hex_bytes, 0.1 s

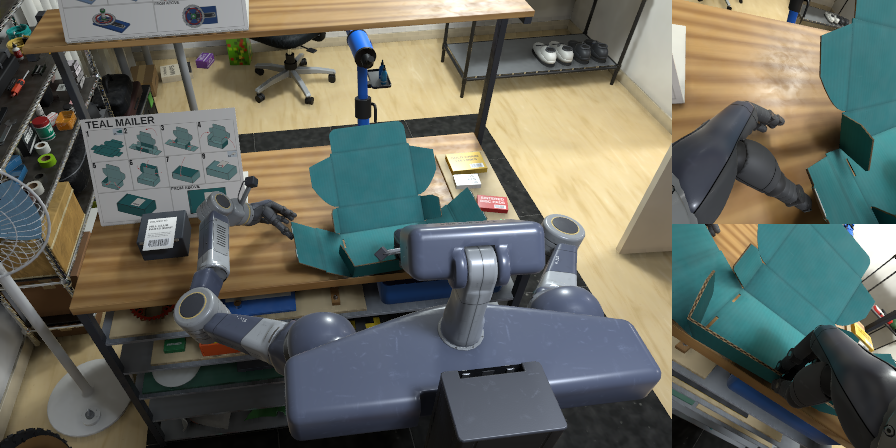R 144 1004 872, -3 99 11, -19 -11 98, 0, tips 15 37 124, 21 49 125, 4 50 124, -12 50 122, -28 49 109. L -145 1008 1009, 79 59 -13, 5 -28 -96, 96, tips 15 12 123, 21 -102 125, 4 -107 125, -12 -107 121, -28 -105 102. Base. Camera 1926, -2 71 71, 100 2 0

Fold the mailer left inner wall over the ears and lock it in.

81282D8018D27F7839FFF800800800800800800800800800800800800800800800800800800800800800000800800800800800800800800800800800800800800800800800800
